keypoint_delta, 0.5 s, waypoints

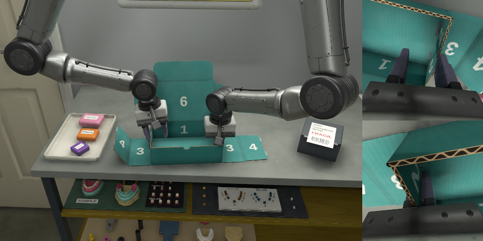R 121 688 860, 0 100 0, -100 0 -5, 3. L -80 627 847, 15 99 -1, -99 15 -5, 46. Base. Camera 704, 0 57 83, 100 0 0

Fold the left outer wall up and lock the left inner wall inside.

R501500500495500500504500500 L504500500489500498498503499 B500500500
